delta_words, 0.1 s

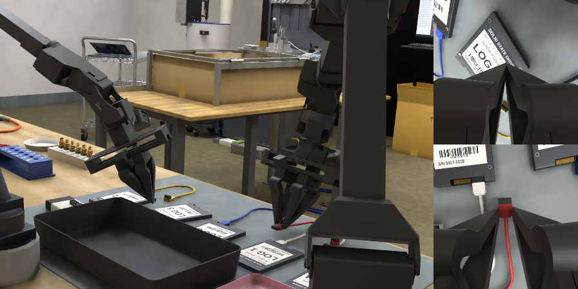R 125 328 920, -27 93 -25, -66 1 76, 13. L -97 320 990, 46 89 -2, -87 46 15, 0. Camera 1206, 1 22 98, 100 -5 0

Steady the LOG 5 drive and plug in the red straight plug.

R left 5 up 39 tipaway 1 cw 1 close 5 L right 0 tipaway 0
